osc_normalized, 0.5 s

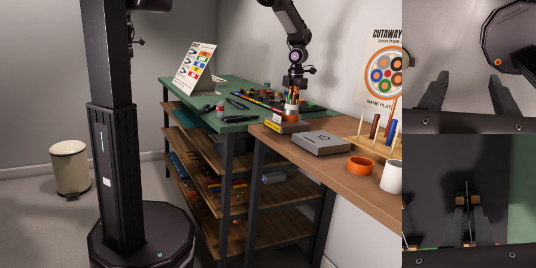R 470 -513 884, 0 0 -100, -54 -84 0, 12. L 226 282 980, 0 0 -100, -49 -87 0, 52. Base. Camera -768 -862 1187, 78 53 -35, 57 -82 2

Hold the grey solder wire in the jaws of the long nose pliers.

[-0.004, -0.003, 0.000, 0.000, 0.000, 0.000, 0.90, 0.000, 0.000, 0.000, 0.000, 0.000, 0.000, 0.05, 0.000, 0.000, 0.000]
